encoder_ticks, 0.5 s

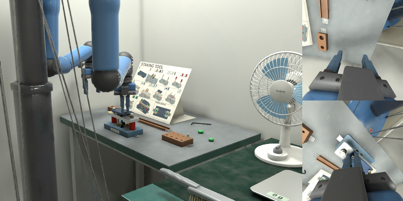R joints -43 -11 113 0 -102 168, 287 -22 114, 0 0 -100, -82 57 0, 11. L joints 24 -14 120 0 -106 -114, 323 321 142, 0 0 -100, -100 0 0, 63. Torso joints 808. Base. Camera -602 -1268 511, 62 75 -23, 77 -64 0
1560,1919,3333,2050,893,3960,11,2316,1893,3413,2050,837,755,63,808,0,0,2048

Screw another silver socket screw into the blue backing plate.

1560,1919,3331,2049,893,3761,14,2316,1893,3413,2050,837,755,63,808,0,0,2048
